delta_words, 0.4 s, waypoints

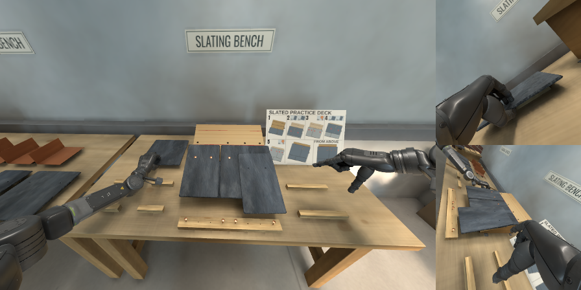R 371 350 331, -23 95 21, -70 -31 64, 72, tips 15 -12 123, 15 106 124, 6 44 75, -10 40 66, -22 38 60. L -330 518 611, 3 66 75, -3 75 -66, 14, tips 15 -28 123, 21 -55 125, 4 -58 126, -13 -54 122, -27 -53 110. Base. Head 3 28. Camera 1330, 0 56 83, 100 1 0

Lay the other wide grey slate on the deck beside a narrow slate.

R right 0 tipaway 0 close 1t500500500i500500500m500500499r500500500l500500500 L left 1 up 48 away 3 tipaway 12 tipright 1 close 14t502471490i499519492m501514494r501506497l500502500 B500500500
